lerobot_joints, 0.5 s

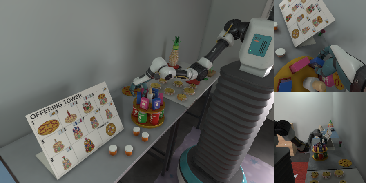R joints 33 10 73 -15 -77 37, 595 -382 168, 0 -1 -100, 75 -66 0, 37, tips 15 20 124, 24 73 125, 6 73 126, -10 42 59, -22 40 54. Torso joints 446. Base. Camera 1208 293 721, -57 -65 -50, -77 64 6
{"j1.pos": 33.2, "j2.pos": 9.9, "j3.pos": 73.1, "j4.pos": -14.6, "j5.pos": -76.6, "j6.pos": 37.1, "grip.pos": 39, "thumb_x.pos": 14.8, "thumb_y.pos": 20.3, "thumb_z.pos": 124.3, "index_x.pos": 23.8, "index_y.pos": 72.5, "index_z.pos": 125.4, "middle_x.pos": 6.4, "middle_y.pos": 73.0, "middle_z.pos": 125.7, "ring_x.pos": -10.2, "ring_y.pos": 41.7, "ring_z.pos": 59.0, "little_x.pos": -22.0, "little_y.pos": 40.4, "little_z.pos": 53.9, "t1.pos": 446.3, "forward.pos": 0.0, "left.pos": 0.0, "turn_left.pos": 0.0}

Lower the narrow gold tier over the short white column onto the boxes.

{"j1.pos": 33.7, "j2.pos": 10.2, "j3.pos": 74.7, "j4.pos": -14.2, "j5.pos": -78.6, "j6.pos": 36.4, "grip.pos": 40, "thumb_x.pos": 14.9, "thumb_y.pos": 19.1, "thumb_z.pos": 124.3, "index_x.pos": 23.8, "index_y.pos": 73.4, "index_z.pos": 125.4, "middle_x.pos": 6.4, "middle_y.pos": 74.0, "middle_z.pos": 125.7, "ring_x.pos": -10.2, "ring_y.pos": 41.3, "ring_z.pos": 65.1, "little_x.pos": -21.8, "little_y.pos": 39.8, "little_z.pos": 57.9, "t1.pos": 446.4, "forward.pos": -0.1, "left.pos": 0.1, "turn_left.pos": 0.0}
